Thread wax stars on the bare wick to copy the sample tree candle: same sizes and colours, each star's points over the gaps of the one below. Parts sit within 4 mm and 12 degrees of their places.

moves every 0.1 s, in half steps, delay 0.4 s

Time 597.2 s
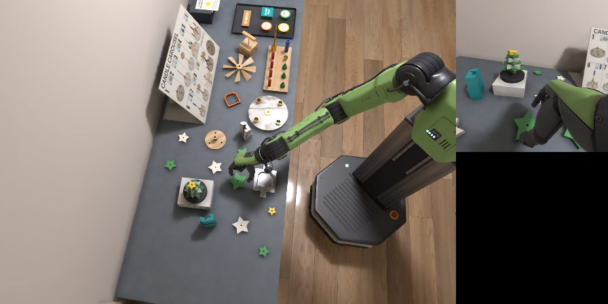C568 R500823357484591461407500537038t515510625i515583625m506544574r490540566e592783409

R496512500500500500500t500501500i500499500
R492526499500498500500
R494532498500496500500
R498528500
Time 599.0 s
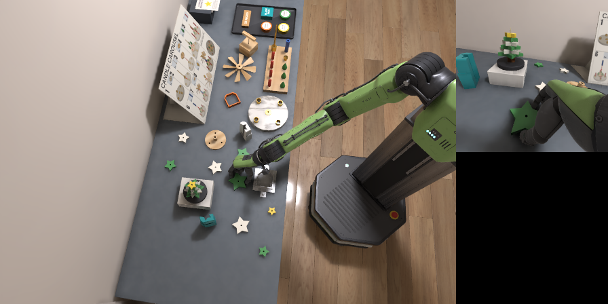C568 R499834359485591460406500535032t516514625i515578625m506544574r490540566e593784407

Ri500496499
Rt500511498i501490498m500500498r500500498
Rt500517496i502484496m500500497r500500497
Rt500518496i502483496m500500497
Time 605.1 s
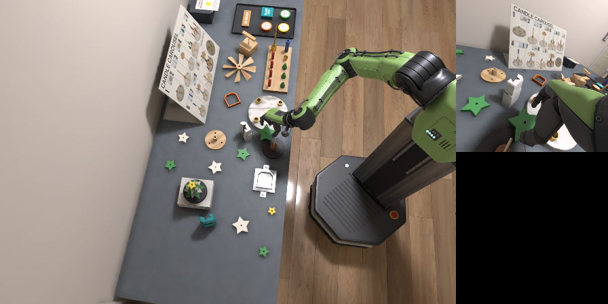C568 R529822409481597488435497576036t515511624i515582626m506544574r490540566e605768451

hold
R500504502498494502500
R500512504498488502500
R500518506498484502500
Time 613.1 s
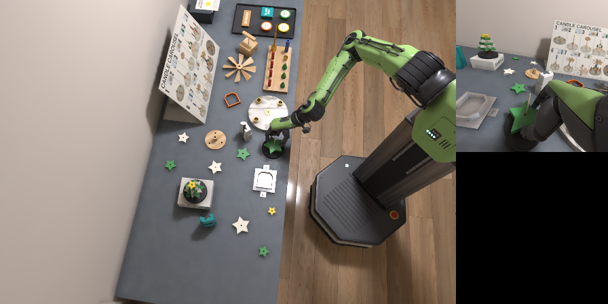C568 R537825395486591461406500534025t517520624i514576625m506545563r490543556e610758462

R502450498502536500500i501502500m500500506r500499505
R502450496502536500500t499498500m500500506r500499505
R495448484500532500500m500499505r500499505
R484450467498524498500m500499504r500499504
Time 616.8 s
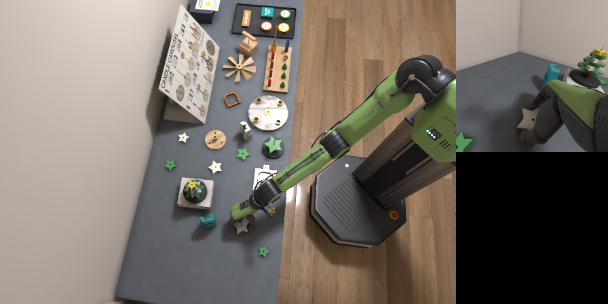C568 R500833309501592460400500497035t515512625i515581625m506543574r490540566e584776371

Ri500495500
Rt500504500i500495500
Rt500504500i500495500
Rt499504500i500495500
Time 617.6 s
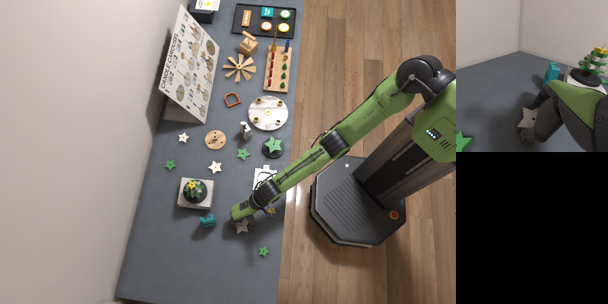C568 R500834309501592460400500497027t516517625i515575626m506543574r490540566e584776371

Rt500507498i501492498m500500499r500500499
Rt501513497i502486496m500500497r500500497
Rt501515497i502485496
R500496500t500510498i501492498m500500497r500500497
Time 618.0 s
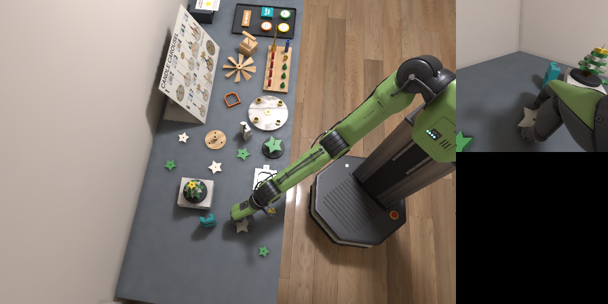C568 R500834309501592460400500497023t515519625i515571626m506543574r490540566e584776371

R500474500t500508499i501494499m500500497r500500497
R504452502m500500497
R517438507m500500497r500500497
R537438515t500507499i500493499m500500497r500501497
R555442520500498500500t500508499i500492499m500500497
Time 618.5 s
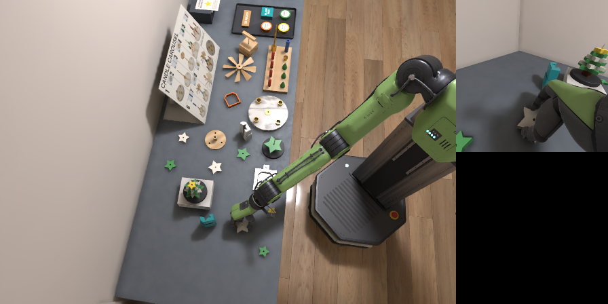C568 R501834309502592460400501497022t515520624i515570625m506543570r490540562e584776371

R568448523500496500500t501510499i501490498m500500497r500501498
R572448526500496500500t501512498i502488497r500501498
R572444526500496500500t501513498i502487497m500501498
R568444523t501515497i502485496r500501499
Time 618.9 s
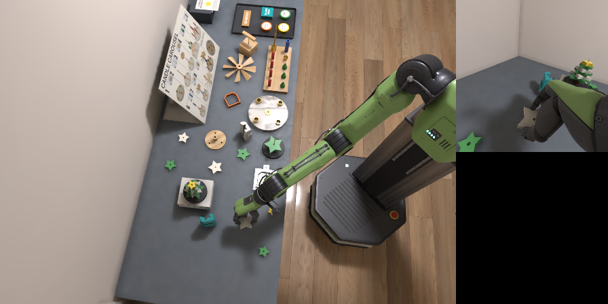C568 R505821312501592460400500497022t515520624i515570625m506544566r490541559e588780375

R563450521500496498500t501517496i502484496m500501499
R549464516
R535478511
R520490504
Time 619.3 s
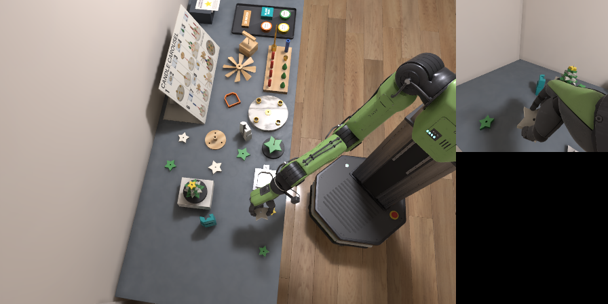C568 R520809318501592460400499495022t515520624i516570625m506544564r490542556e599786383

Rt501511498i501489497r500501499
Rt500506499i500493499
hold
Rr500499501 B500500499
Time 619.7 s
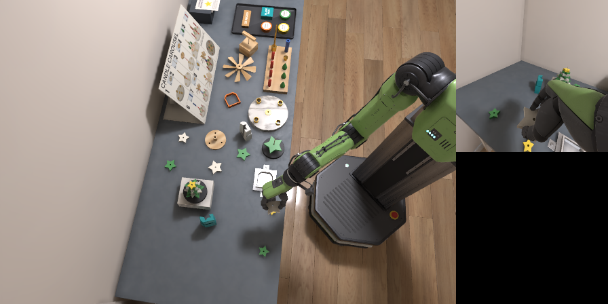C568 R530802322502592460400500494021t516521624i516570625m506545563r490543556e605789386

R500500500 B500500491
B500500477
R500500502 B500500460
B500500446
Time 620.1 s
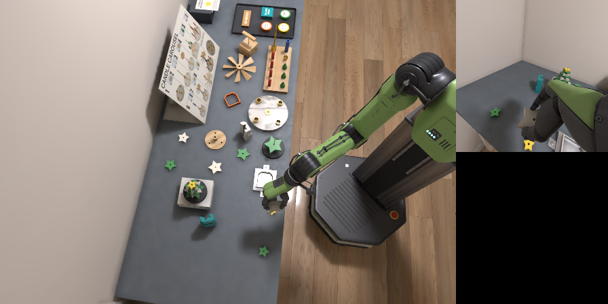C568 R530802321503592460400500493022t515520624i515570626m506545563r490544555e605789386

R500500504 B500500436
B500500431
B500500430
B500500433
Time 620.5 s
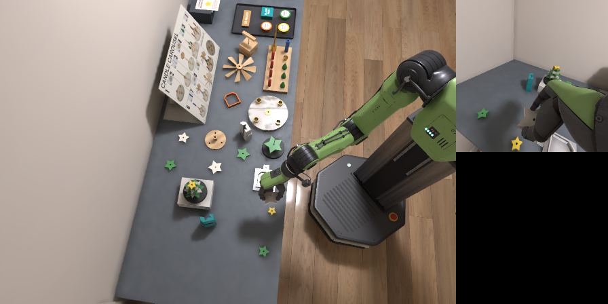C568 R526802333499592460400500502022t515520624i515570626m506545563r490543556e606789390

B499500440
B499500452
B500500467
R500500498 B500500484
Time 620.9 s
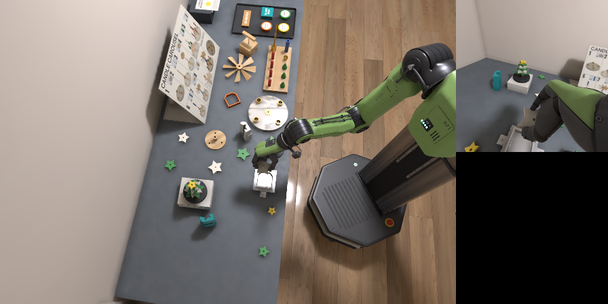C568 R521802363491592461402500522022t515520624i515570626m506545563r490543556e611789402

R498500496
hold
hold
hold
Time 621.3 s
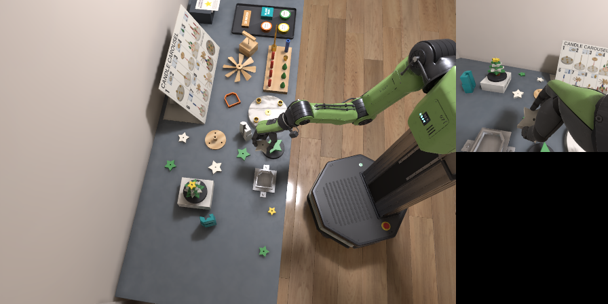C568 R521802382486592462406500534022t515520624i515570626m506545563r490543556e616789410

hold
R517500511500502500500
R534500523500506500500
R548502532500508500500
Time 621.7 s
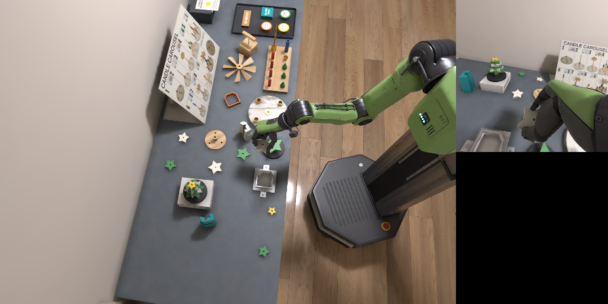C568 R521802382486592462406500534022t515520624i515570626m506545563r490543556e616789410

R550502534500508500500
R544506529502506500500
R533510521502504500500
R517514511
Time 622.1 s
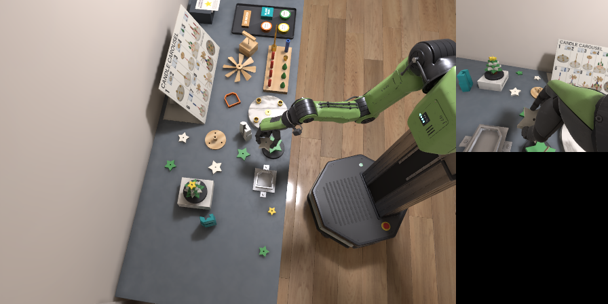C568 R526802385485592463407500537022t515520624i515570626m506545563r490543556e619790412

R506516504
R500520500
R500524498500498500500
R500534498
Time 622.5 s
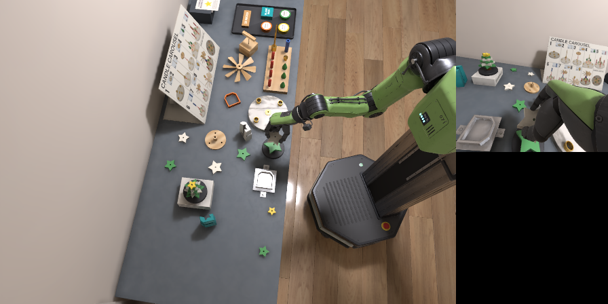C568 R534804391484592464408500540022t515520624i515570626m506545563r490543556e628791419

R500546500500498500500
R500554500
R500554500500498500500
R500542500
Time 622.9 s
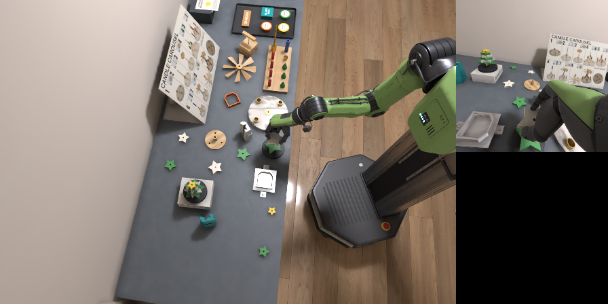C568 R534809391484592464408500540022t515520624i515570626m506545563r490543556e631792420

R502528500
R502514500
R500504500
hold
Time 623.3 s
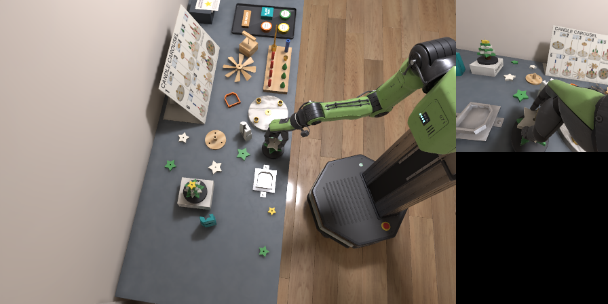C568 R534820391485592464408500538022t515520624i515570626m506545563r490543556e634792420

hold
hold
R500498500t500505499i501494498
R500496500t500502500i500498500
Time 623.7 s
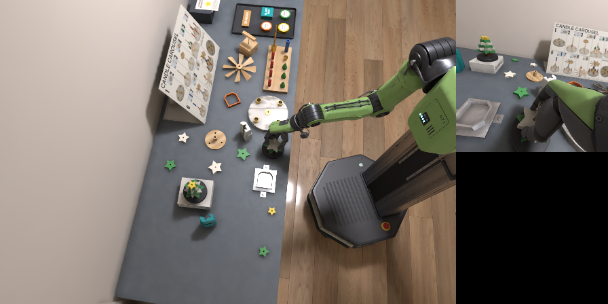C568 R534822391485592463408500538022t515520624i515570626m506545563r490543556e635792420

R500496500t500499500i500501500
R500490500t500498500i500502500
R500464500t500497500i500503500
R498436498500502500500t500496500i500504500
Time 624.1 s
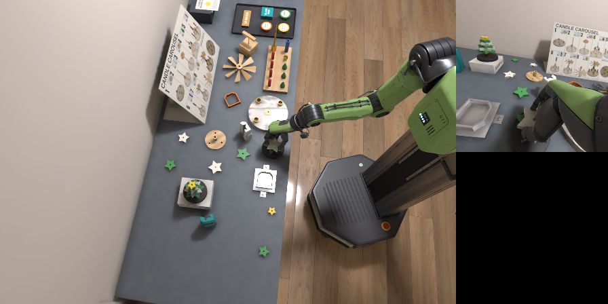C568 R534822391485592463408500538023t515519624i515570625m506545563r490543556e635792420

R496412496502502498500t500496500i500507500m500499505r500499504
R489408489504498496500t500498500m500498507r500498506
R464450475511486493500m500499509r500498507
R439502463517476489500r500499505
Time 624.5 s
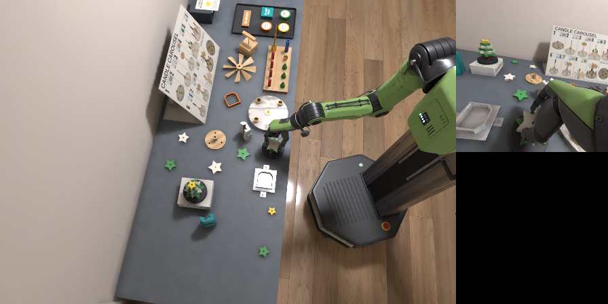C568 R534817391484592464408500539027t515517624i515573626m506545563r490543556e634792420

R422532466521470492500m500501504r500500504
R418538476522468496500r500500502
R420544472520468500500
R424548468518468501500
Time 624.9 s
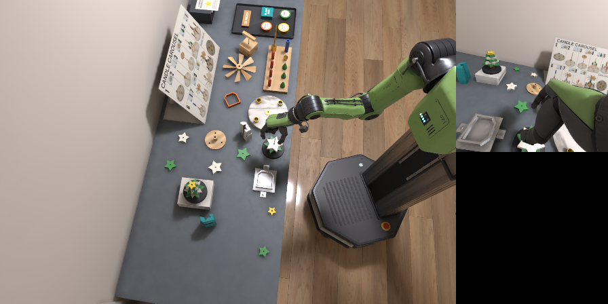C568 R529803388490594468406501533031t515514624i515579626m506543571r490540563e624791416

R436552499520474502500
R447554536522482502500
R469554544516490501500
R486548531508496503500
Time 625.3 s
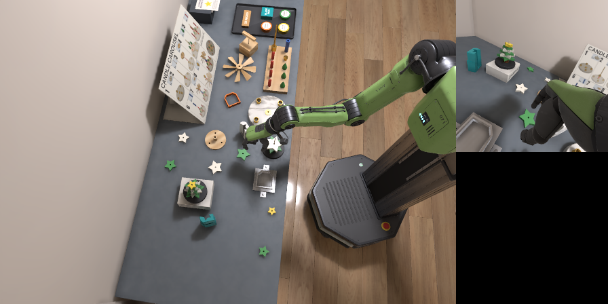C568 R513812381499598482401501510032t515514624i515579625m506544574r490540566e608786408

R497530516
hold
R500502500500500500500
R500500502
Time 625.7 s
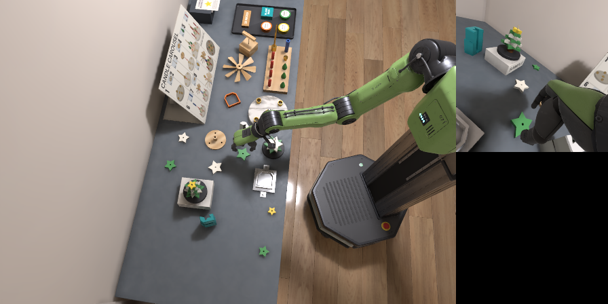C568 R503824387501600495400501499032t515514624i515579625m506544574r490540566e599781407

R500502502
R500514502
R500526500
R500530500500498500500
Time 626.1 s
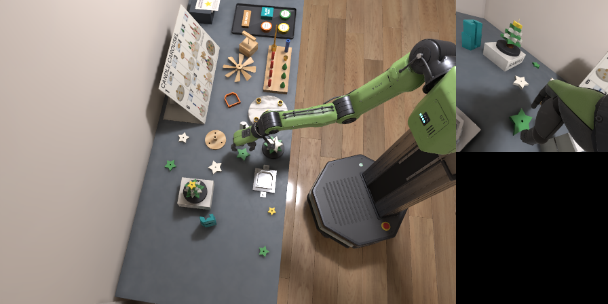C568 R503826388500600495400500499032t515514624i515579625m506544574r490540566e599781408

R500528500
R500522500
R500514500
R500506500
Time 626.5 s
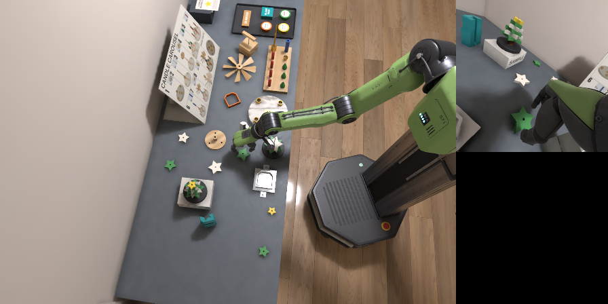C568 R503830388500600495400500498032t515514624i515579625m506544574r490540566e599781408

hold
hold
Rt500504500i500496500
Rt500505500i500495500
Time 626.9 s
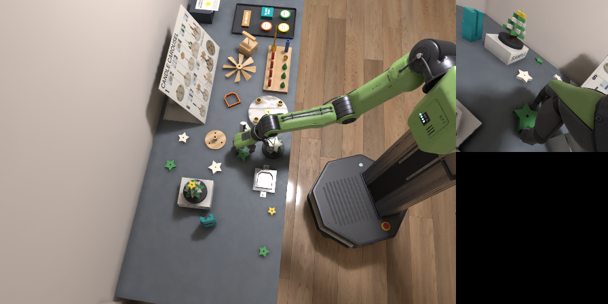C568 R503834388500600496400500498032t515514624i515579625m506544574r490540566e599781408

Rt500505500i500495500
Rt500504500i500494500
Rt500504500i500494500
Rt500504500i500494500
Rt500504500i500494500
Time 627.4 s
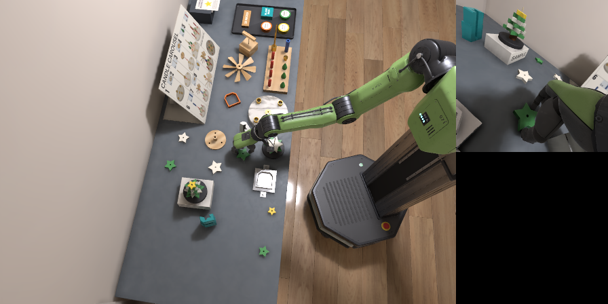C568 R503834388500600496400500498027t515518624i515576626m506544574r490540566e599781408

Rt500504500i500494500
Rt500504499i501495499
Rt501510498i502489497m500500498r500500498
Rt501517496i503484495m500500497r500500497
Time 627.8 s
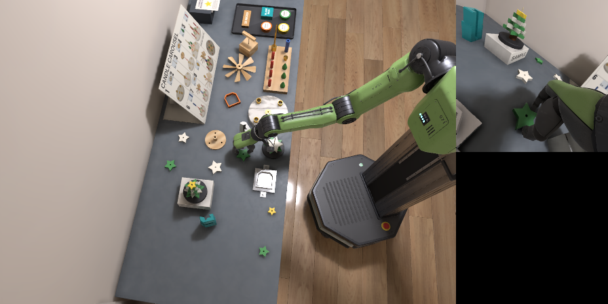C568 R503834388500600496400500498020t515522624i515570626m507544574r490540566e599781408

Ri502484495m500500497
R502496498t501519495i502483495m500500497r500500497
R502470498m500500497r500500497
R504442496498502500500m500500497
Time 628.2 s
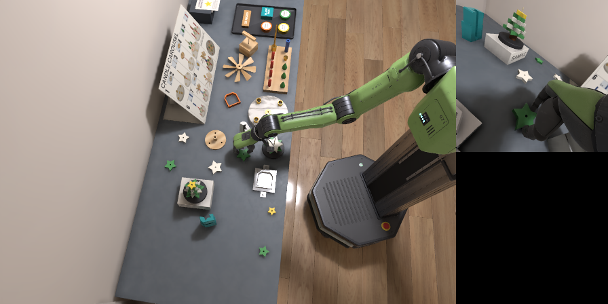C568 R503834388500600496400500498018t515523624i516567625m507544573r490540565e599781408

R511418487494506500500t501517496m500500497r500500497
R524408480490510497500
R537412489486518495500t502518496m500500497r500501497
R550426508486526493500
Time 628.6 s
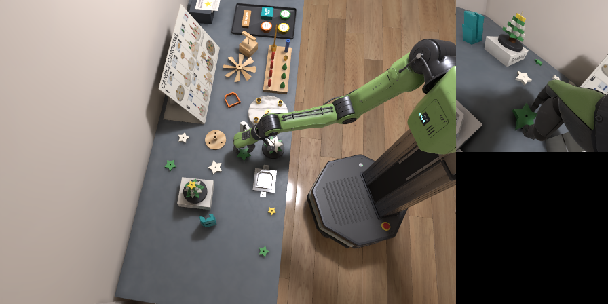C568 R503830388500600496400500498017t515523624i515567625m507544569r490540561e599782408

R553446542490532493500m500500497
R551464572494534496500m500501498r500501499
R549476590500536498500
R549482596502536498500
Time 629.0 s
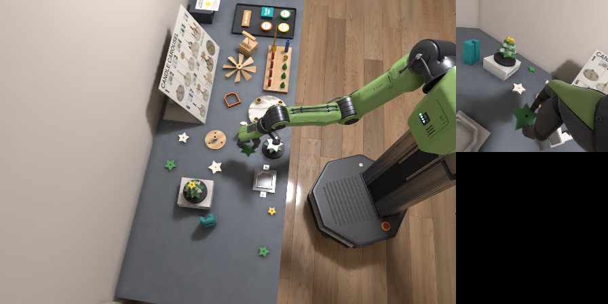C568 R509812386501599488400502508017t515523624i515567625m507544566r490541558e601783408

R549486596504536498500r500501499
R551488592504536498500
R550492584504536498500
R548498576502536496500
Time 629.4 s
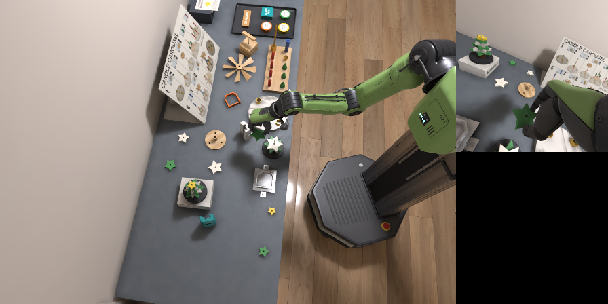C568 R520804401499599484406504533017t516523624i515567625m507545563r490542556e608785418

R545502570502538494500
R541502565502538494500
R539500565504536494500
R539496565506536496500
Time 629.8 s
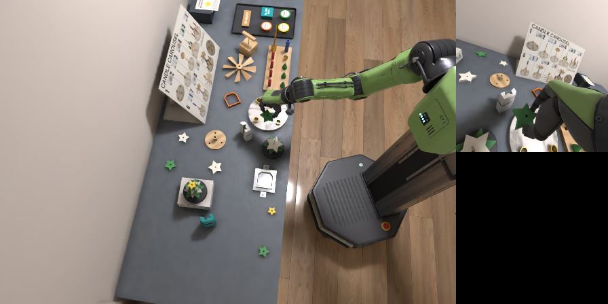C568 R530802419496599487418504557017t516523624i515567625m507545563r490543556e615785435

R539494563508534497500
R538496559508532497500
R530500548508526499500
R521504536506516498500
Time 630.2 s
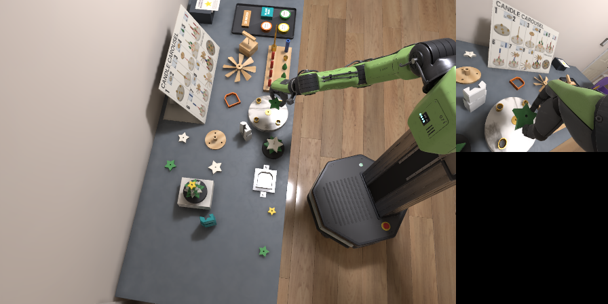C568 R539802433496599491437505577017t516523624i515567625m507545563r490543556e620782446

R512502521504508498500
hold
hold
hold
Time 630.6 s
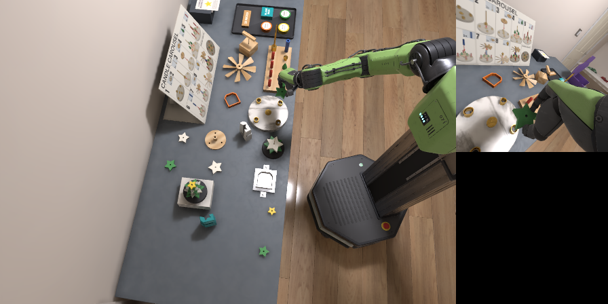C568 R546802444496600497454501589017t516523624i515567625m507545563r490543556e623778455

B500500504
B500500516
B500500533
R498500498 B500500549
B500500560
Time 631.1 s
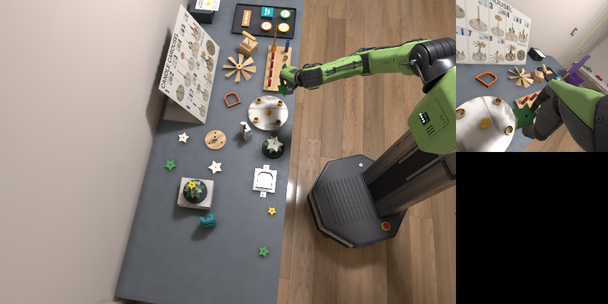C568 R547802446496600498456500590017t516523624i515567625m507545563r490543556e624777457

R498500498 B500500567
B500500568
B500500563
B500500554
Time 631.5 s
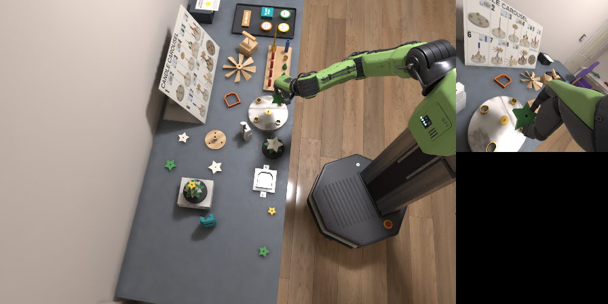C568 R540802433497600498447500585017t516523624i515567625m507545563r490543556e617777453

B500500541
B500500524
hold
R502500502
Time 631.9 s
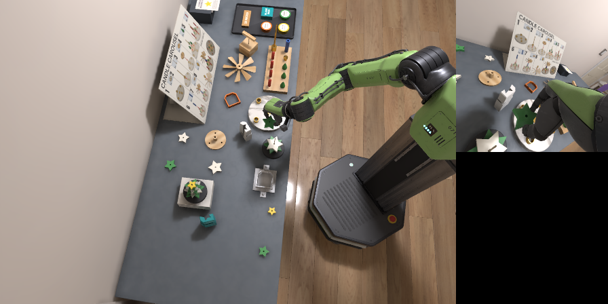C568 R531802407497600497431500573017t516523624i515567625m507545563r490543556e602777441

hold
hold
hold
R511500493500494500500
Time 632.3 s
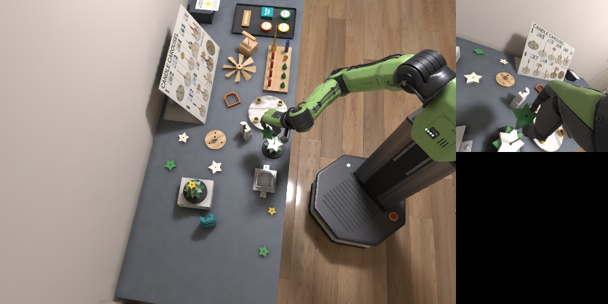C568 R529802398497600497427500568017t516523624i515567625m507545563r490543556e596777435

R521500490500486500500
R527500486500482502500
R527502484500482502500
R523506484498482500500
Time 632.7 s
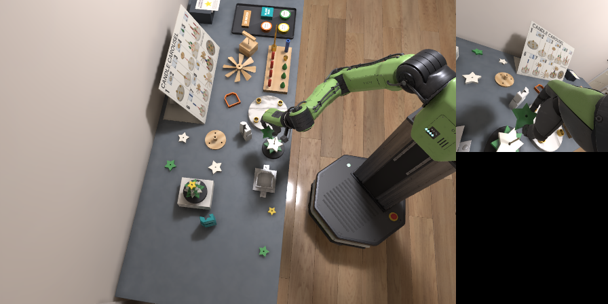C568 R529802398497600497427500568017t516523624i515567625m507545563r490543556e597777435

R517508487498486500500
R508512495500490500500
R502514498500492500500
R500518500500494500500
